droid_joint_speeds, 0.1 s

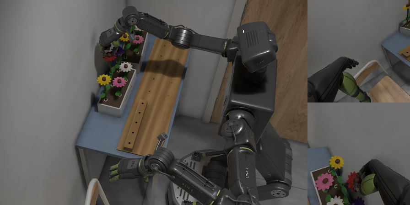R joints 75 14 -34 66 46 -90 -2, 652 -121 1053, 1 -4 -100, 87 50 -1, 7, tips 15 32 124, 16 64 125, 7 43 74, -10 40 66, -21 39 59. L joints 54 104 -38 116 94 -67 19, 382 448 1071, 0 0 -100, -100 0 0, 96, tips 15 12 123, 21 -106 124, 4 -106 125, -13 -107 122, -28 -104 102. Torso joints 395. Base. Camera 221 992 2254, 11 -60 -80, -97 -25 5

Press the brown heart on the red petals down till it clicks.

[0.00, -0.01, 0.00, -0.01, 0.00, 0.01, 0.00, 0.96, 0.000, -0.023, 0.002, 0.000, 0.022, 0.002, 0.000, 0.000, 0.000, 0.000, 0.000, 0.000, 0.000, 0.000, 0.000, 0.00, -0.01, 0.00, -0.01, 0.00, 0.00, 0.00, 0.00, 0.000, 0.000, 0.000, 0.000, 0.000, 0.000, 0.000, 0.000, 0.000, 0.000, 0.000, 0.000, 0.000, 0.000, 0.000, 0.000, 0.000, 0.000, 0.00]
